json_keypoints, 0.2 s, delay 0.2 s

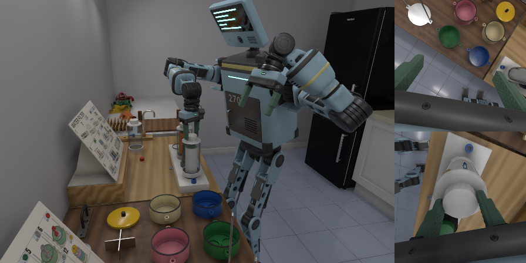R 415 32 247, -1 -1 -100, 98 20 -1, 51. L 395 392 456, 44 -1 -90, 0 -100 1, 110. Base. Camera 984 965 654, -51 -79 -33, -84 54 1
{"right": {"points": [416.7, 33.4, 366.8, 380.5, 25.2, 247.2, 450.5, 39.7, 246.4]}, "left": {"points": [342.6, 392.9, 563.3, 395.3, 326.7, 456.3, 395.7, 456.7, 455.1]}, "base": [0.0, 0.0, 0.000]}

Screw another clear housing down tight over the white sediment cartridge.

{"right": {"points": [415.9, 34.1, 366.0, 389.9, 1.9, 246.5, 441.1, 63.4, 245.6]}, "left": {"points": [342.5, 393.0, 563.4, 395.2, 326.8, 456.3, 395.7, 456.8, 455.1]}, "base": [-0.1, 0.0, 0.000]}
